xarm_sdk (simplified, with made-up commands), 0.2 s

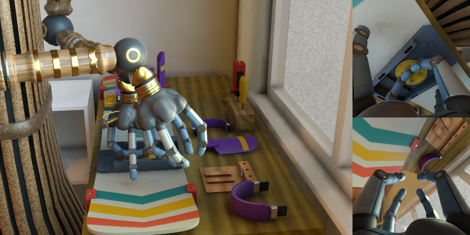R 374 -319 187, 46 -12 -88, 86 -21 47, 51, tips 0 -35 179, 35 0 179, 0 35 179, -35 0 179. L 239 -71 64, 0 0 -100, -100 -1 0, 3, tips 0 11 163, 131 0 168, 0 -12 163, -132 0 168. Base. Camera 264 -1424 743, 7 92 -38, 100 -8 -1
right.set_servo_cartesian([374.0, -319.0, 187.0, 151.9, 0.3, 76.0])
right.set_gripper_position(221)
right.move_thumb(0.0, -35.3, 179.1)
right.move_index(35.0, -0.2, 178.8)
right.move_middle(-0.3, 35.0, 178.7)
right.move_ring(-35.5, 0.1, 178.8)
left.set_servo_cartesian([239.0, -71.5, 64.0, -180.0, 0.0, -89.4])
left.set_gripper_position(15)
left.move_thumb(0.0, 11.4, 163.3)
left.move_index(131.1, -0.1, 168.3)
left.move_middle(0.2, -11.7, 162.9)
left.move_ring(-132.0, 0.0, 168.4)
base.move(0.0, 0.0, 0.0)

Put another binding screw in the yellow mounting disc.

right.set_gripper_position(220)
right.move_thumb(0.0, -35.4, 179.1)
right.move_index(35.2, -0.2, 178.7)
right.move_middle(-0.3, 35.2, 178.6)
right.move_ring(-35.6, 0.1, 178.7)
left.set_servo_cartesian([238.4, -71.7, 64.2, -180.0, 0.0, -89.4])
left.set_gripper_position(34)
left.move_thumb(0.0, 14.0, 163.3)
left.move_index(130.8, -0.1, 168.5)
left.move_middle(0.2, -14.2, 162.9)
left.move_ring(-131.9, 0.0, 168.5)
base.move(0.0, -0.1, 0.0)
